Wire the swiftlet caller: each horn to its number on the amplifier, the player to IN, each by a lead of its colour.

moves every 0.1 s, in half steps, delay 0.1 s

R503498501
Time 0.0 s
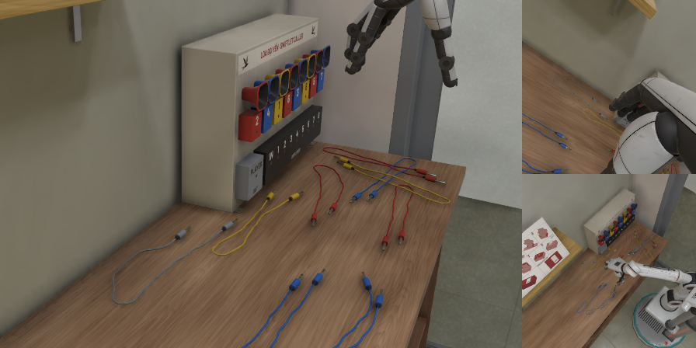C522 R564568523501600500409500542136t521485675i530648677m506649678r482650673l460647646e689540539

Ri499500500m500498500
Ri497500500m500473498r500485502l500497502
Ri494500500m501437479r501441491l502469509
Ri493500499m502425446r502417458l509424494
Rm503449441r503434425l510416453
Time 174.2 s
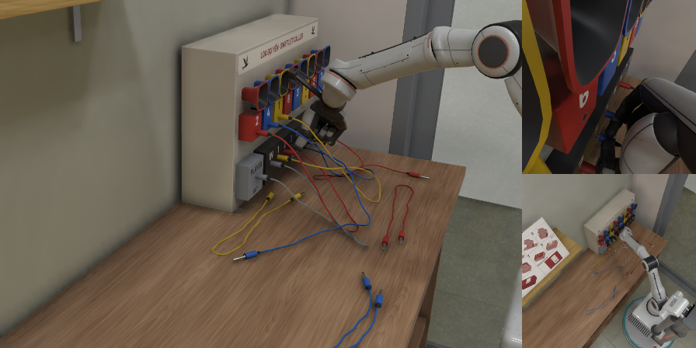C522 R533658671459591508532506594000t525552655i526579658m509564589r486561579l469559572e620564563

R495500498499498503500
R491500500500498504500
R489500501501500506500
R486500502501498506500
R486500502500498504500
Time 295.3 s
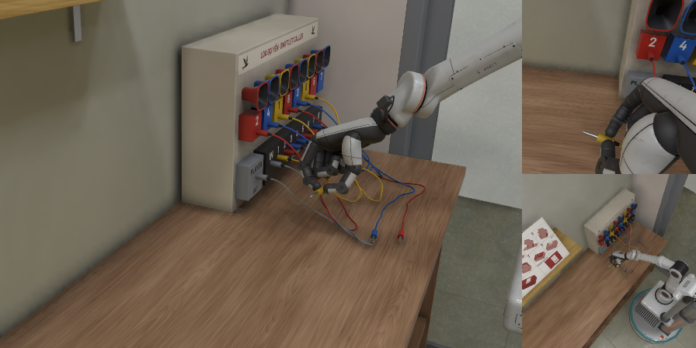C522 R544648583473588461419502559000t524551654i526579657m509564589r486561580l469559572e670540553

R549466589500516496500
R548468592500516496500
R548472592498518496500
R548476592499518498500
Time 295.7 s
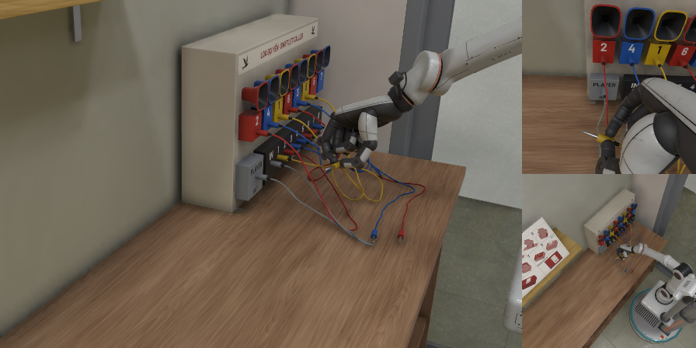C522 R554641602470588463428504569000t524551654i526579657m509564589r486561579l469559572e675540551

R546478596501518497500
R544480597500518496500
R543482595500520496500
R542484597498520496500
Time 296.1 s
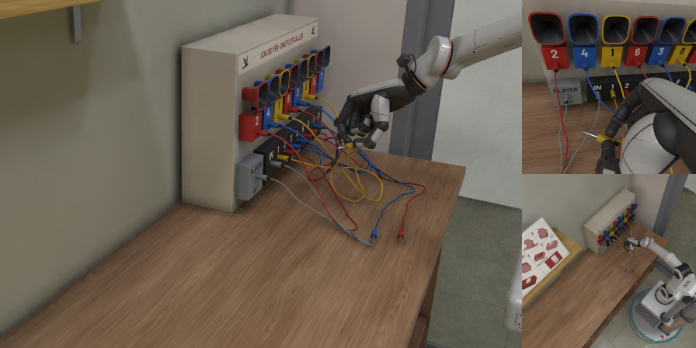C522 R563636623466588467439506579000t524551654i526579657m509564589r486561579l469559572e674540551

R539486596499520498500
R538488599501522497500t502511495i502490494
R538488597498522496500i502489494
R536492598498522496500t502512494i502488493
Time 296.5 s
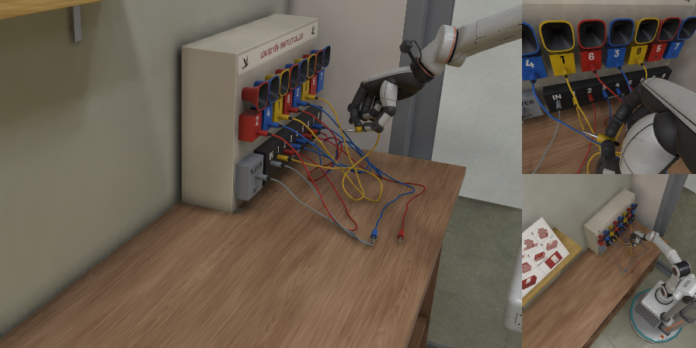C522 R571633645462588471452508587000t524551654i526579657m509564589r486561579l469559572e671541557

R532494600499524498500
R529496602499526498500
R526500601499526498500
R523502600499526498500
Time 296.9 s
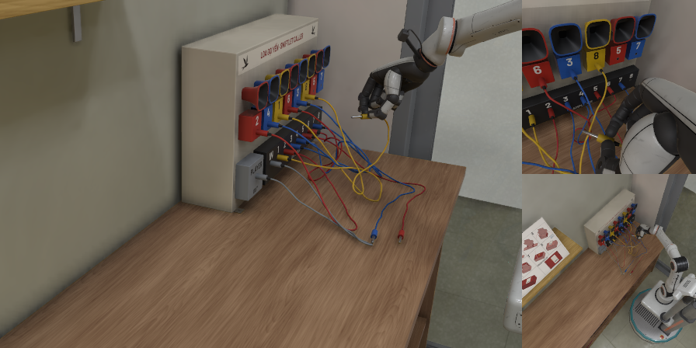C522 R577632667459588476468511594000t524551654i526579657m509564589r486561579l469559572e666542567

R520504601499528498500
R515508601499530498500
R510516599499532498500
R504520600499532498500
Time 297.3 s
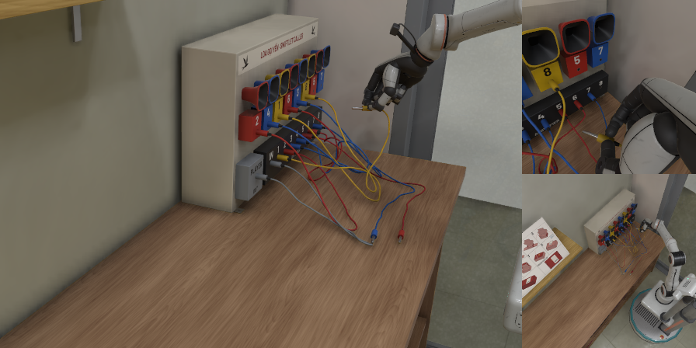C522 R580634689455588483490514599000t524551654i526579657m509564589r486561579l469559572e661546579

R496528597499534498500
R488534595500534500500
R477544586500534500500
R468554577498534501500
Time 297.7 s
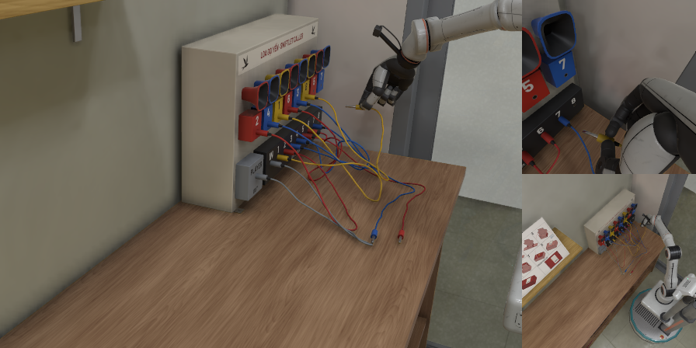C522 R577642711453588492514516598000t524551654i526579657m509564589r486561579l469559572e653555594

R459564564498532501500
R455568550500528500500
R460560532502520499500
R469546519502514499500
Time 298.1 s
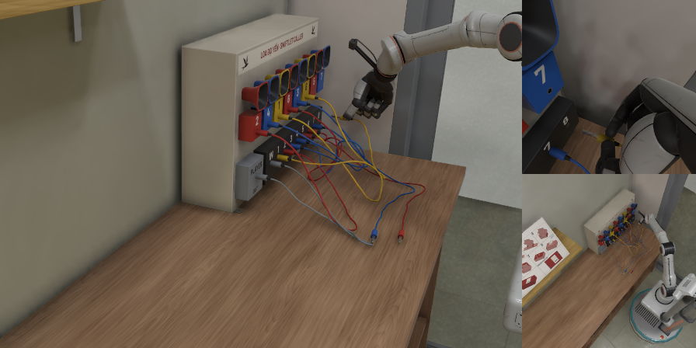C522 R568656723452588499533518593000t524551654i526579657m509564589r486561579l469559572e643566605

R482524509503508501500
Rt502511494i502490494
Rt502510495i502491495
Rt501506497i501494497m500500499r499501499
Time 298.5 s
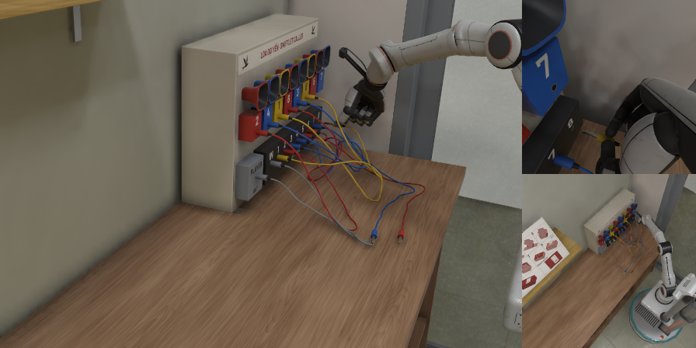C522 R566659724452588502536518592000t524551654i526579657m509564589r486561579l469559572e641569606

R499500498i501495497
R490498503499498498500
R481496507498496496500m500500501
R477494507
